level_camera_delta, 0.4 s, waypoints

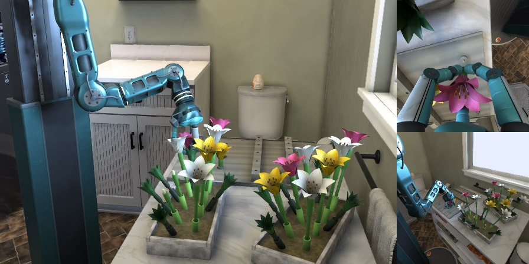R -36 494 1293, 1 100 0, -60 0 80, 6, tips 0 -10 151, 10 6 151, -11 7 152. Base. Camera 585, 0 32 95, 100 0 0

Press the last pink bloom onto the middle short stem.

R488418444499512493540t499535472i460478458m544474452 B500500500
